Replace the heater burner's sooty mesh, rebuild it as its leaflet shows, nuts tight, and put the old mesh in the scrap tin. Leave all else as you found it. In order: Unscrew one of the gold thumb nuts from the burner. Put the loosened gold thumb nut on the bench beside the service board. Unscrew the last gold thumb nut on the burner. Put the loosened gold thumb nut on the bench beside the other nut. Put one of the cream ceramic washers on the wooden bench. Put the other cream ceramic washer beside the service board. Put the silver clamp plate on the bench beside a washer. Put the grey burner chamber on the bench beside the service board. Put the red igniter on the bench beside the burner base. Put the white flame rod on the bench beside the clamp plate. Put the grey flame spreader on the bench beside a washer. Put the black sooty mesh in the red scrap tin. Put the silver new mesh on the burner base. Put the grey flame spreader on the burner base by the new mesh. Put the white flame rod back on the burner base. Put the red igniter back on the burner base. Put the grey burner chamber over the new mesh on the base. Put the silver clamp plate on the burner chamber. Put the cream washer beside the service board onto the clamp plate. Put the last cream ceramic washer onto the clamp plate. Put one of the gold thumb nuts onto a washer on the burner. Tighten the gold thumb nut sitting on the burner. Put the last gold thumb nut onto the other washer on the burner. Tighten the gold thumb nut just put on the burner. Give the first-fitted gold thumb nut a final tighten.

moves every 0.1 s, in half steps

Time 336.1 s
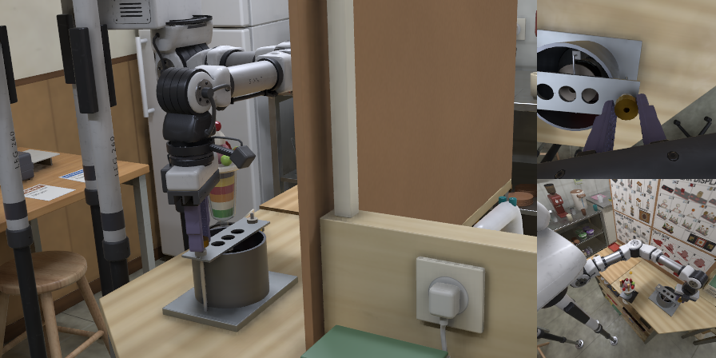C517 R473609519499600499491499400026e516557599

R500498498498388500500
R500498498498390500500
R500498498498390500500
R500498498498388500500
R500496498498388500500
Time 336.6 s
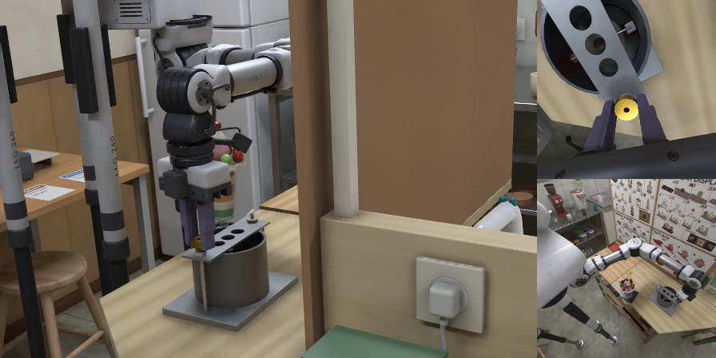C517 R473609519499600500579500438026e516555599

R500496498498388500500
R500496498498388500500
R500496498498388500500
R500496498498388500500
R502496498498388500500
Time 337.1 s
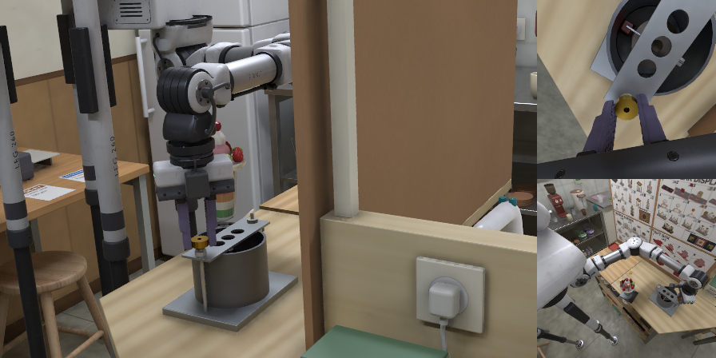C517 R473609519499600500594501533026e516552599

R502496498498388500500
R502494498498390500500e500494500
R502494498498388500500
R502494498498388500500
R502494498498388498500
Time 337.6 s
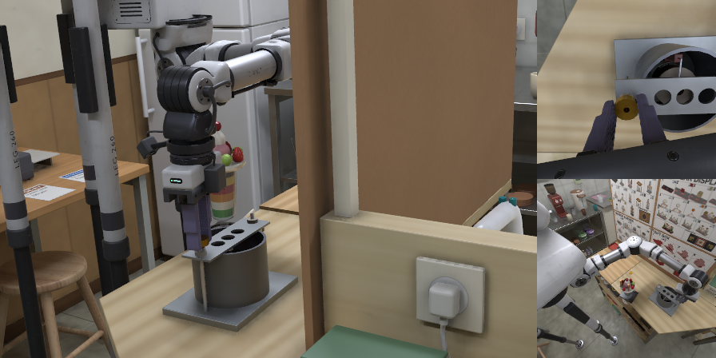C517 R473608519498600499523501597026e515550599

R502496500500388498500
R502498500500388500500
R502500500500396500500
R500500500500434500500
R500500500500474500500
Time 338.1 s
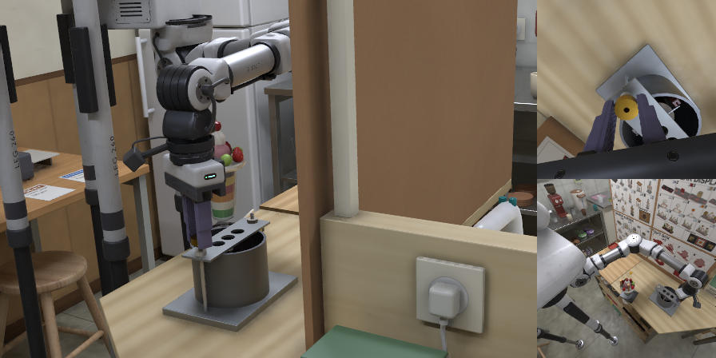C517 R473608519499600499447500585026e515547599

hold
hold
R500482500
R502462502
R510446510500502500500
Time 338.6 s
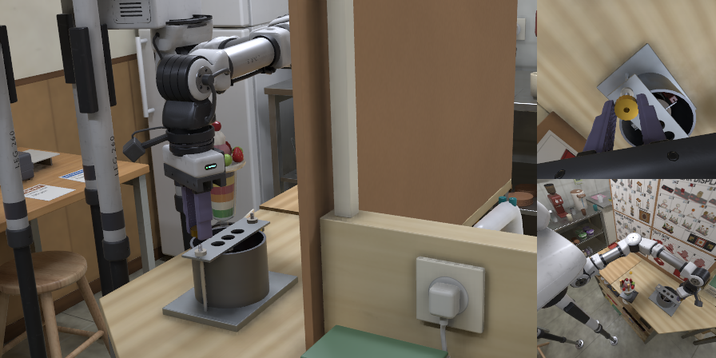C517 R473603520499600499447500585026e515545600

R523446524500506500500
R546470549500510500500
R564500570500514500500
R574516582500516500500
R574518584500518502500e565510586
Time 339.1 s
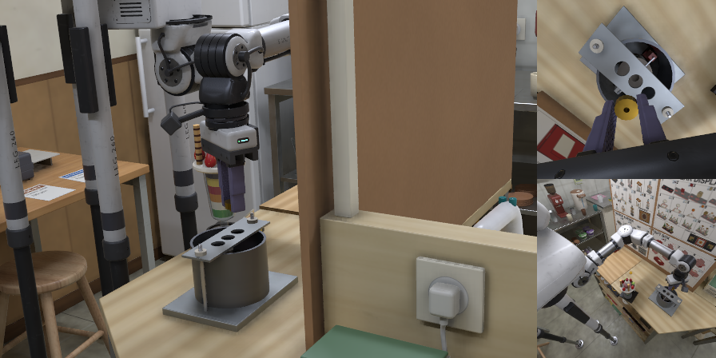C517 R488600535499600498456501590026e526541614

R572520584502516502500e559516589
R572524582502516500500
R574528580502516500500
R572530580502516500500
R572534580500516500500
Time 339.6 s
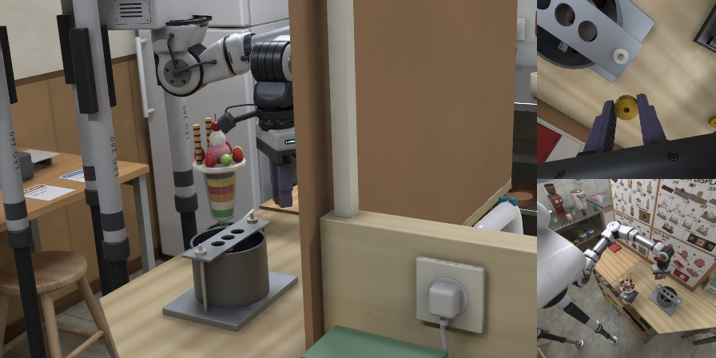C517 R506607556499600499470501595026e539544638

R572536580500516500500
R569540579502516500500
R569542579502516500500
R569542579500516500500e513530591
R569540579500516500500e508534590
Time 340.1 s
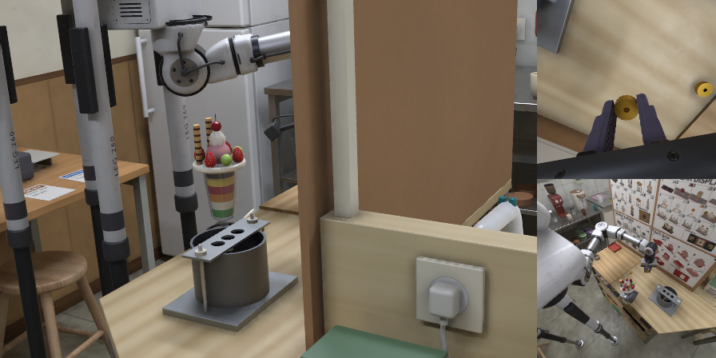C517 R525617577499600499484501599026e545550662

R569542579500516500500e501530585
R567544575500516500500
R556548563500512500500
R541552547502510500500
R523556526
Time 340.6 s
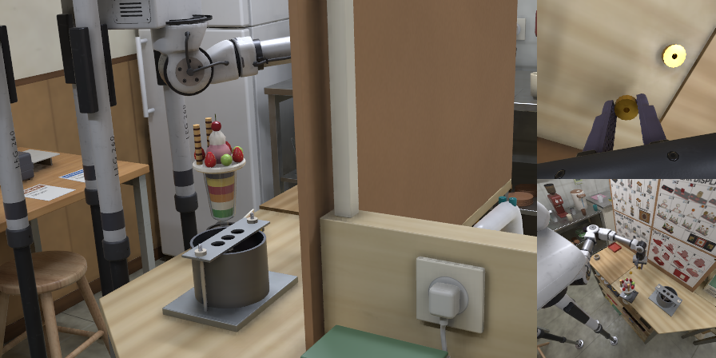C517 R539630593499600499496501600026e545557681

R508556509
R500546502
R500532500
R500516500
hold
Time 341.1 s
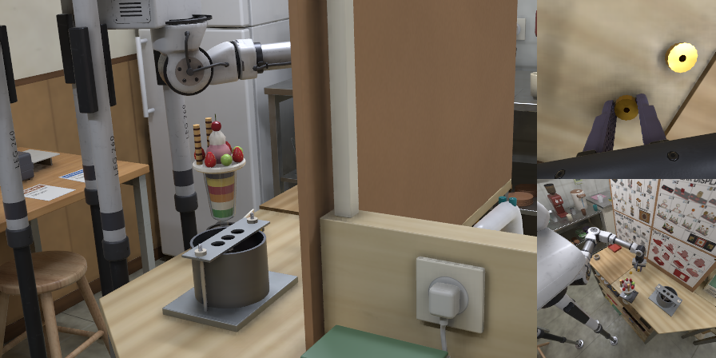C517 R539638593499600499496501600026e545562681

hold
R500506500500500500513
hold
hold
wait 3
R500488498
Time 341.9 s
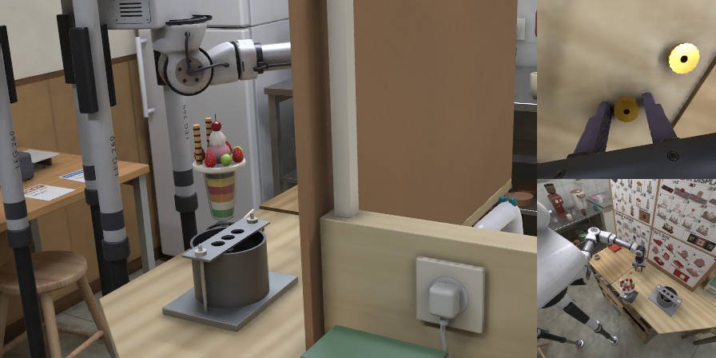C517 R539639593499600499496501600039e545562681

R500466500
R492448489500502500491
R477438474500504500500
R458438451500506500500
R443446435500508500500
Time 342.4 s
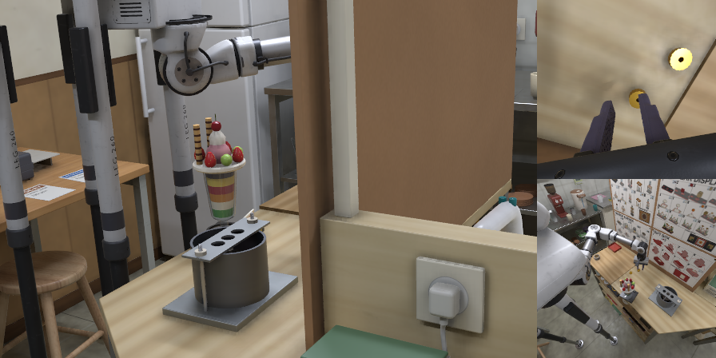C517 R536628590499600499498501600030e545556677

R433454425500510500500
R429458422500510500500
R431458421500510500500
R431456421500510500500
R431456423500510500500
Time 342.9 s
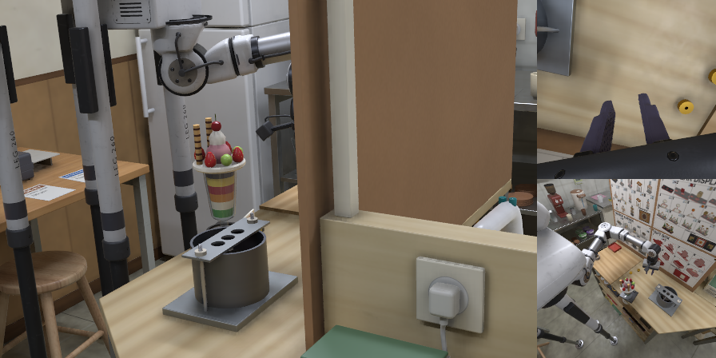C517 R517615568499600500507500600030e544550654

R431456421498512500500
R431458421498510500500e475490411
R431460421500510500500
R431462421500510500500
R429464422500512500500
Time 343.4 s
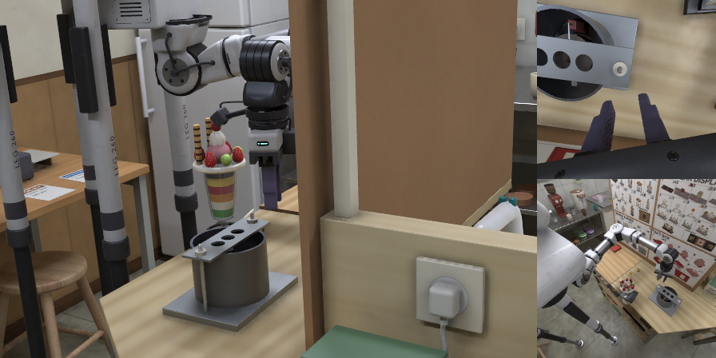C517 R499604548499600500517501599030e537546630

R426466420498512500500
R428470418498510500500
R428470420500510500500
R428470420500510500500
R436486430498510500500
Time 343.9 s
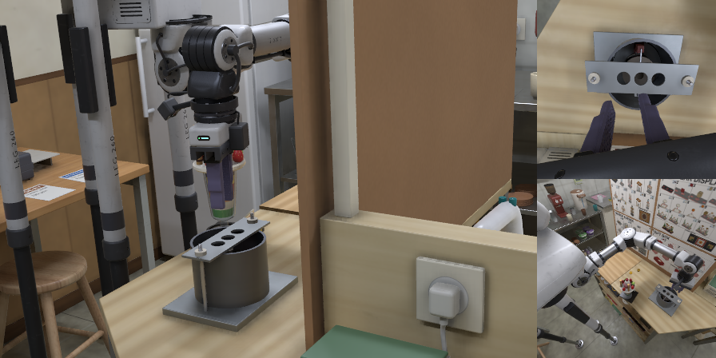C517 R480595527499600500527500596030e521543607

R452516448498508500500
R474540468
R489550486
R497540496
R500520500
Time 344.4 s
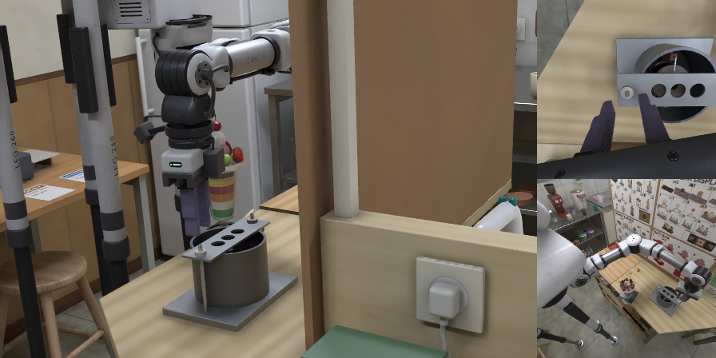C517 R473603519498600499530501595030e515547599

hold
hold
hold
R500520502
R501538504
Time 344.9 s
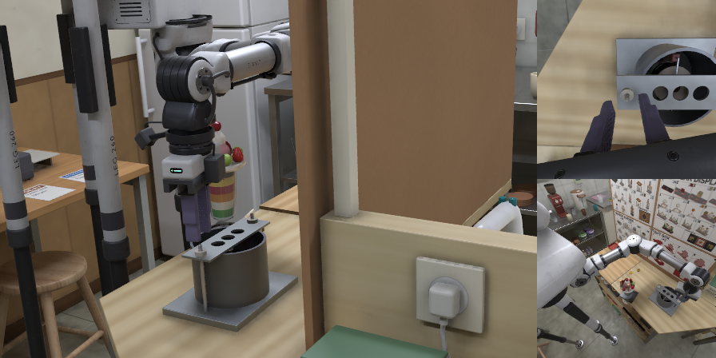C517 R473606519498600499530501595030e515548599

R501542504502502500500
R500532500
R500518498500500498500
hold
hold
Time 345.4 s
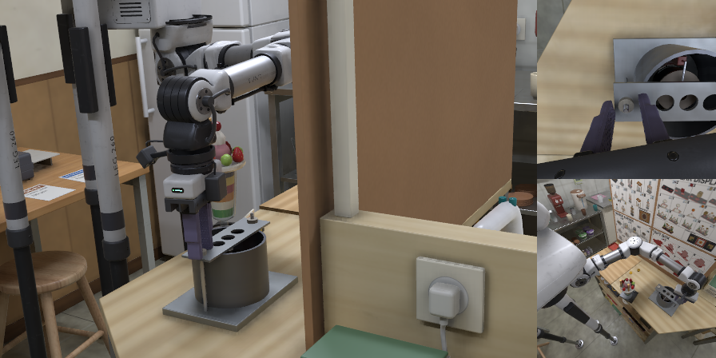C517 R473612519499600500530501595030e515551599

R500500500500500500482
hold
hold
hold
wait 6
R500496500
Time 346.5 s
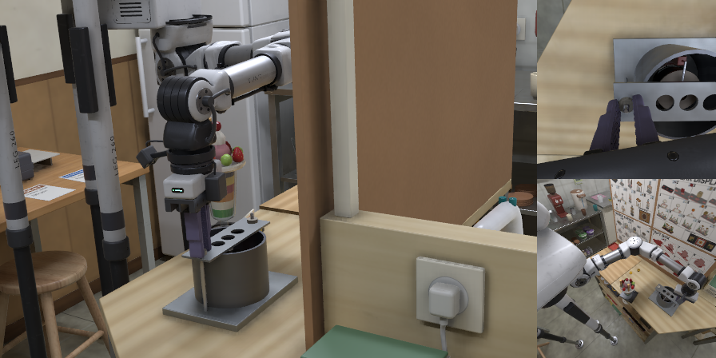C517 R473612519499600500530501595017e515551599

R500482500
R500464502
R503448504
R510442508500502500500
R534464530500510502500
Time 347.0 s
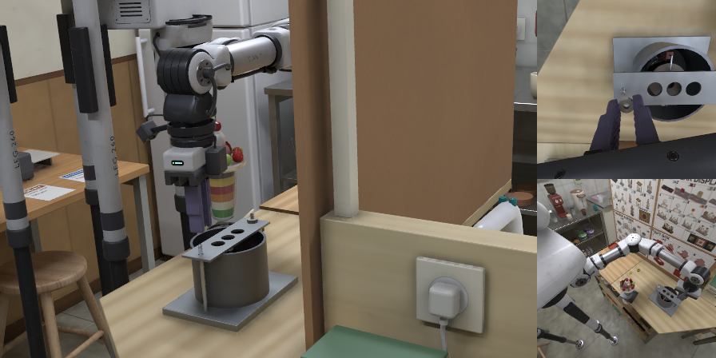C517 R475601521499600499532501595017e516546600

R559492556500518502500e555502555
R578512569500522500500e568512573
R579518573502524500500
R579520573502526500500
R579524573502524500500
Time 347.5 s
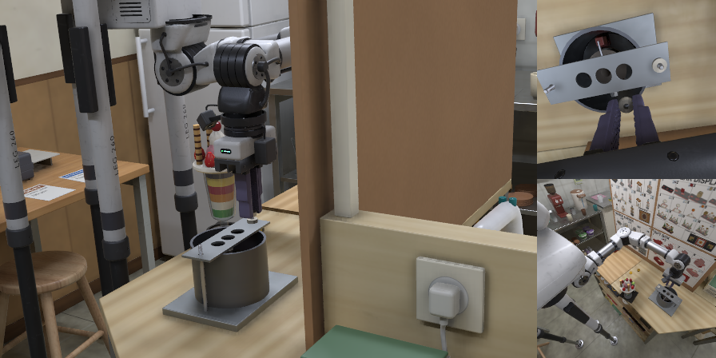C517 R494605539499600499551501586017e531548618

R579530573500524500500
R574536572500524502500
R572544568502522502500
R569554565502520500500
R564564561500520500500
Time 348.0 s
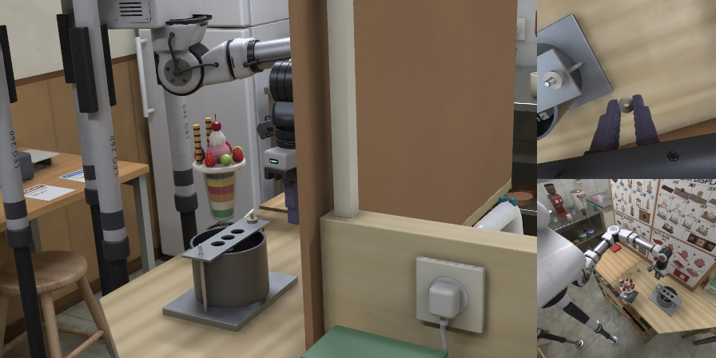C517 R513616557499600500567501574017e542553640

R559568556500518500500
R549568546500514500500e513540550
R534568532500510500500e509538535
R519564517500506500500e506538519
R507556505
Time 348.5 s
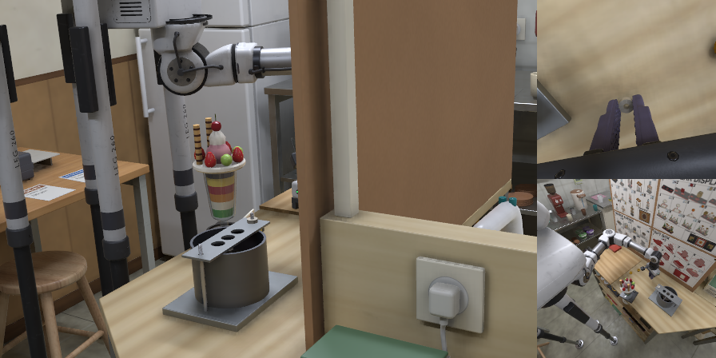C517 R522633565498600500574502567017e545563652

R500546502
R498534500
R500516500
hold
hold
R500504500500500500513
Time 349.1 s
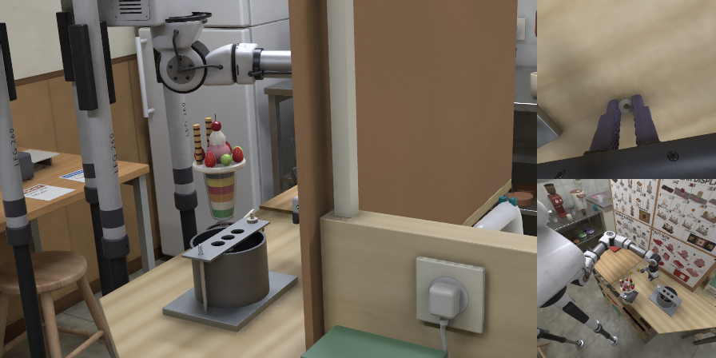C517 R522639565499600499574501567017e545567652

hold
hold
hold
hold
hold
R502492502
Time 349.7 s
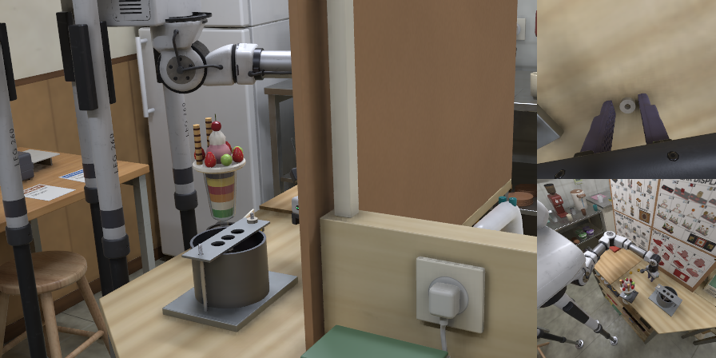C517 R522639565499600499574502567030e545567651

R502472502
R493448495500504500500
R475430488500508500500
R458420479500514500500
R446416473500518500500
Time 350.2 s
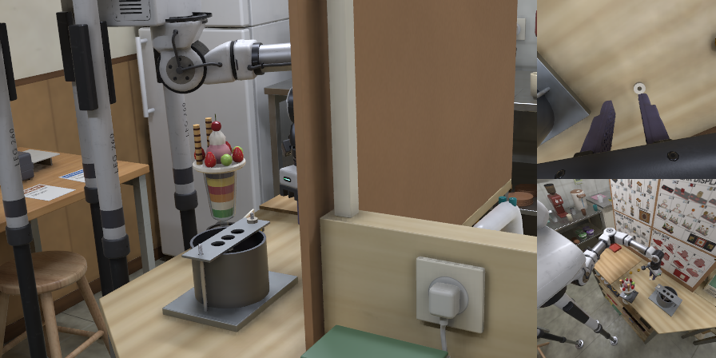C517 R516623563499600499579502562030e545560649

R440416472500520500500
R438416471500520500500
R435418469500520500500
R431422468500522500500
R431440468500522500500
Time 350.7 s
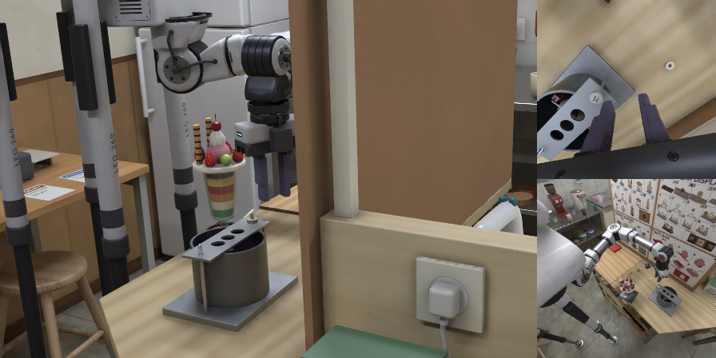C517 R499602555499600499589501546030e540548637

R438464471500520500500
R458496479500514500500
R480524490
R496532499500502502500
R500520500
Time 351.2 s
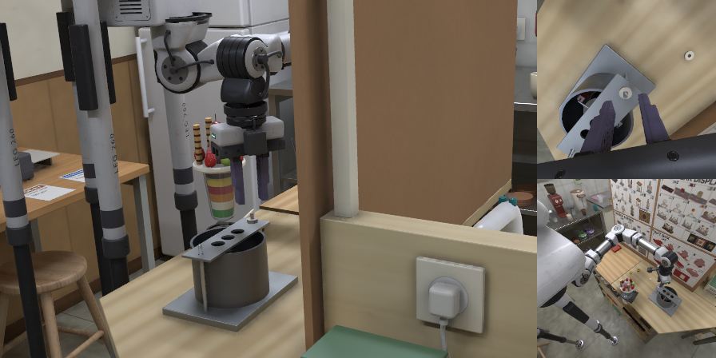C517 R492604552499600499592501538030e537548629

R500506500500500500500
hold
hold
R500518500
R498536500
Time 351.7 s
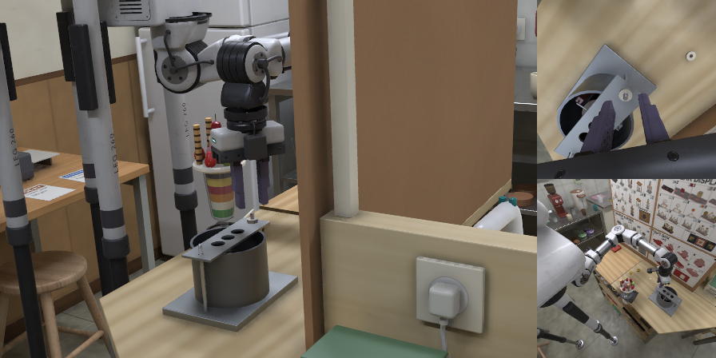C517 R492606551499600499592501538030e537549629

R498542500
R498534500
R500518500
R500506500
hold
R500500500500500500482
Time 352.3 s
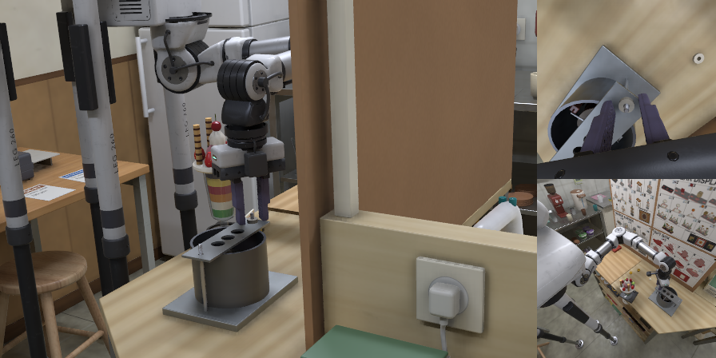C517 R492612551499600499592501538030e538552629

hold
hold
hold
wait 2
R500498500
R500482500
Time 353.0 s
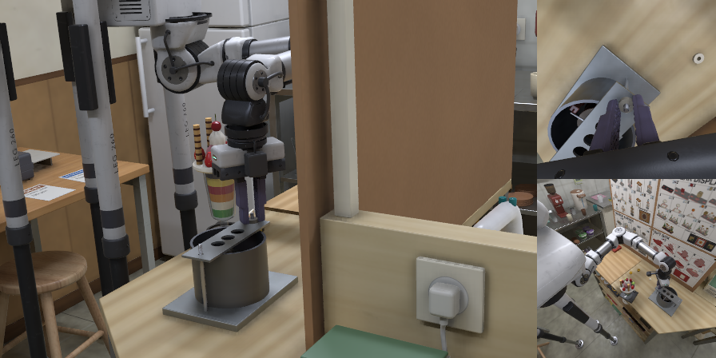C517 R492612551499600500592501538017e538552629

R500464500e499490504
R500448502
R506444509500502500500
R523454536500508500500
R541474566500514500500
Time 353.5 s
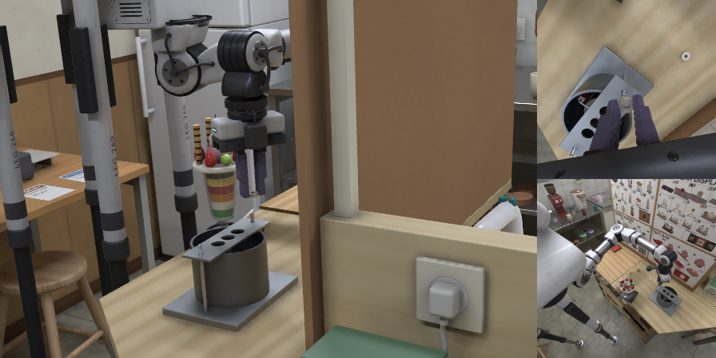C517 R493600554499600499593501536017e538547633

R552488586500518502500
R557496591502518502500
R557498591502518500500e524518605
R556500591502518500500
R556502593500518500500
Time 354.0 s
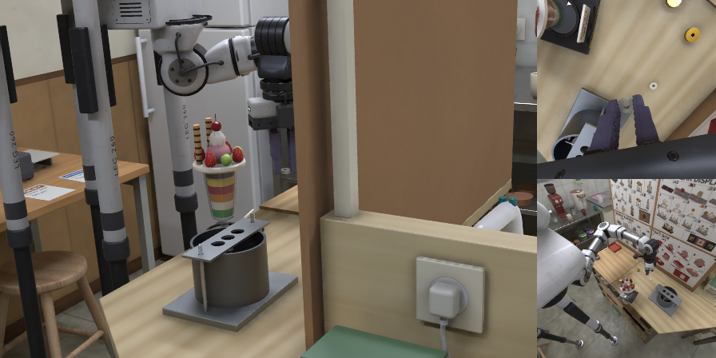C517 R508599577499600499598501520017e545550659

R556508591500518500500
R555520587502518500500
R552536584502518500500
R549550580502516500500
R549556578500516500500
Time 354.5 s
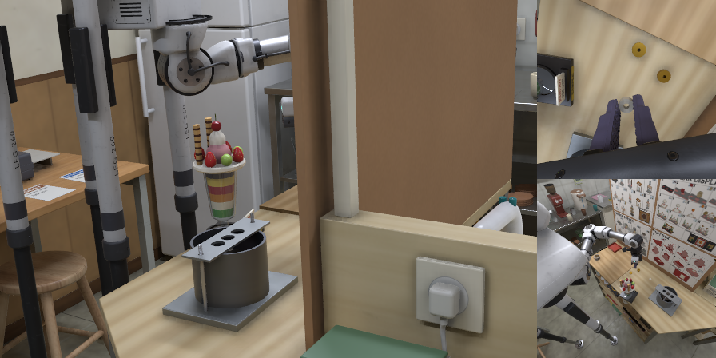C517 R521606600499600499600501505017e543557687

R547558579500516500500e472548593
R547558577500516500500
R547558577502516500500
R546558573502514500500
R535562559500512500500
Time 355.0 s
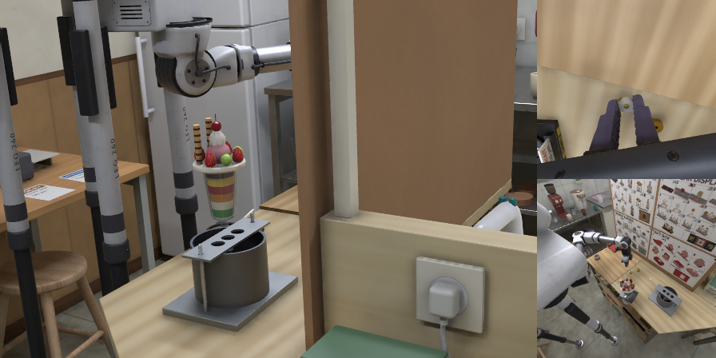C517 R534621620499600499600501490017e535568710

R523562538500508500500
R511558518
R503552508
R500542502
R500530500
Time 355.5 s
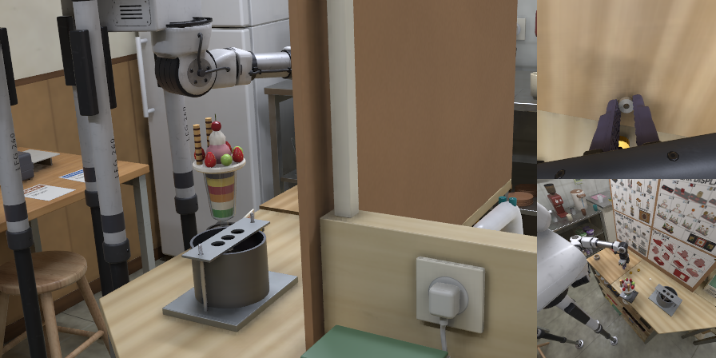C517 R537635625499600499599501487017e531574715

R500516498
hold
hold
R500504500500502500513
hold
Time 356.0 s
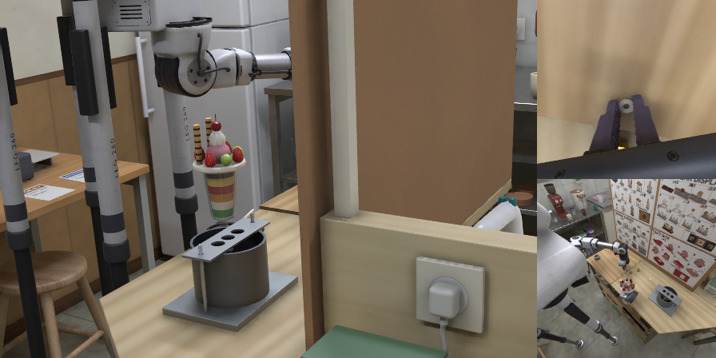C517 R537637625499600499599501486018e531575715

R500504500500500500500
hold
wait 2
R500490500
R500472500
R494450491500500500536
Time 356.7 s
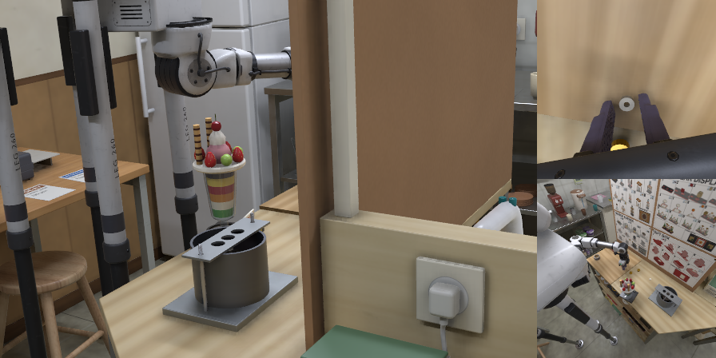C517 R537635625499600499599501487030e531574715

R485436474500502500500
R473434452500506500500
R461440432500508500500
R451446420500510500500
R450448418500510500500
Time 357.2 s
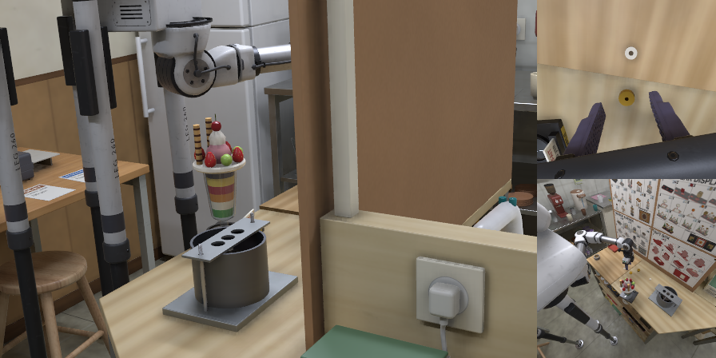C517 R529619612499600499598501481061e539565701

R450448418500510502500
R450448418500510502500
R448450416500512500500e522472396
R448454416498512500500e513474396
R448458414498510500500e507476395
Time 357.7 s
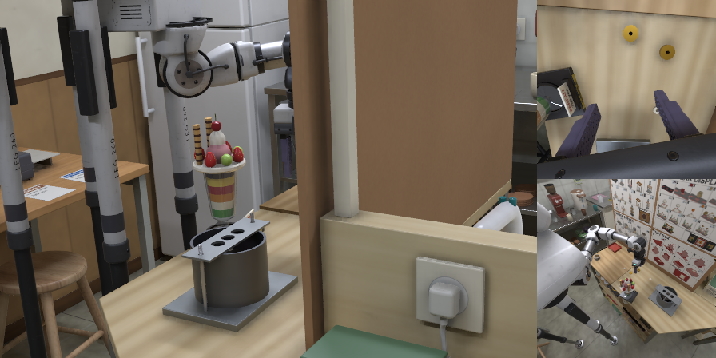C517 R516606590499600500596501472066e545557675

R447460412500510500500
R447466410500510500500
R447472410498512500500
R445476411498512500500
R444480409500512500500
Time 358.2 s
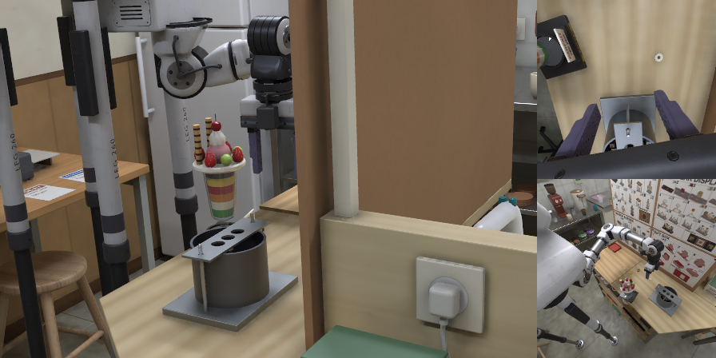C517 R502597567498600500593501462066e543551647

R442484407500512500500
R444488407498512498500
R444488409498512498500
R445488411498512500500
R451502424500510500500
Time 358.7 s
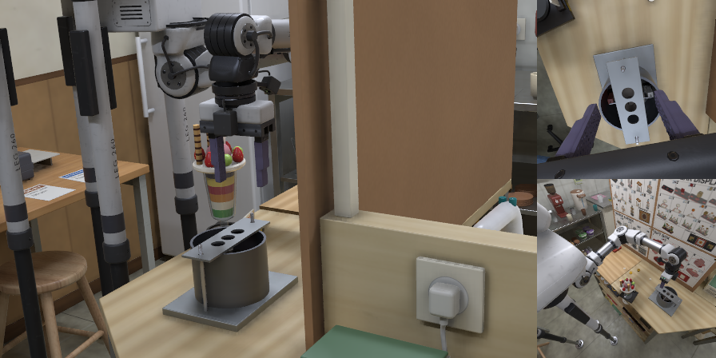C517 R487593543499600500588501453066e532547621

R467528445
R482548469498504500500
R494552487498502500500e500532490
R500540498e503528495
hold
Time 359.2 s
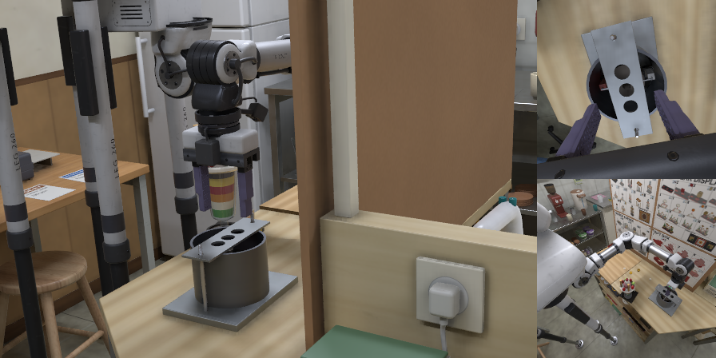C517 R482603535499600500586501450066e528553612

hold
hold
R500500500
R500508500
R500522500
R500534500
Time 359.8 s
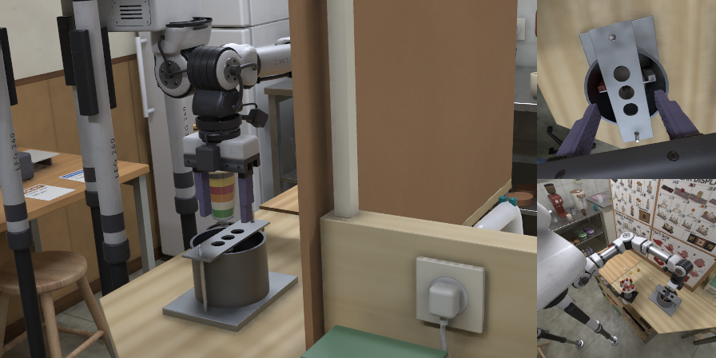C517 R482605535499600500587501450066e528554613

R500538500
R500534500
R500528500
R500518502
hold
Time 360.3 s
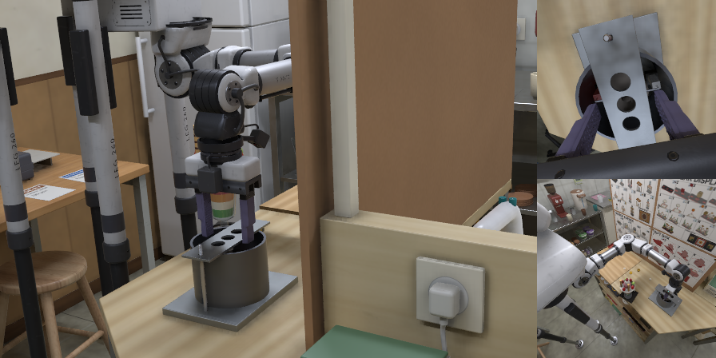C517 R482613535499600500587501450066e529558613

R500502500
hold
R500500500500500500460
R500500500500500500460
R500500500500500500460
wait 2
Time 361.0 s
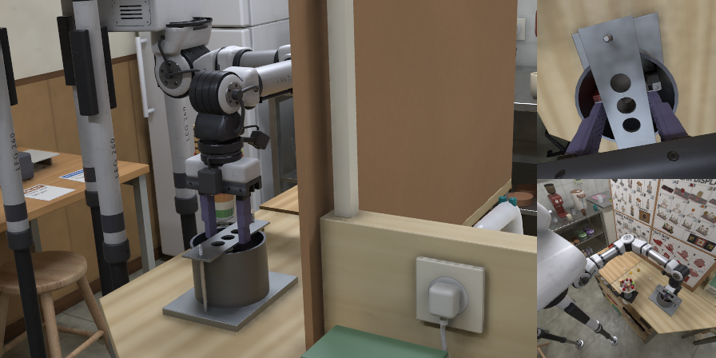C517 R482613535499600500587501450052e529558613

R500500500500500500460
R500500500500500500490
R500500500500500500490
R500490500500500500490
R500474500
R500458500
R500448500
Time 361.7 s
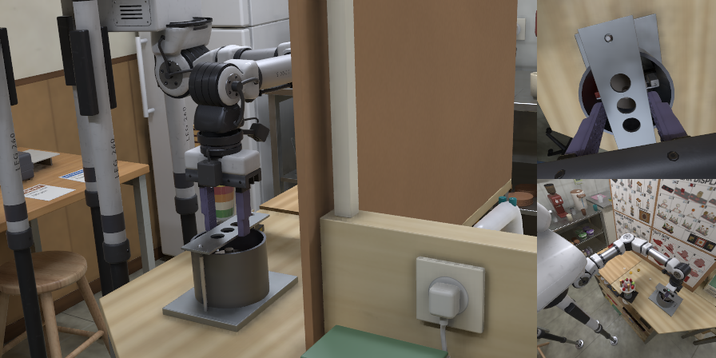C517 R482609535498600500587501450052e529556613

R508450513
R525458536
R544474561
R555494577
R560506584
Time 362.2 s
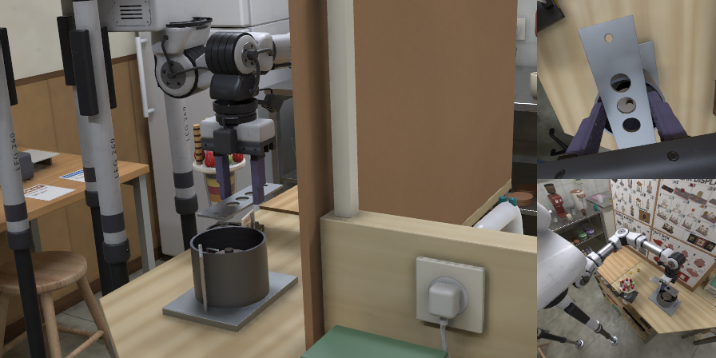C517 R490601546499600499586501450052e535551624

R560510584
R558514585500502500500e538520597
R558524583
R555540577
R547560567
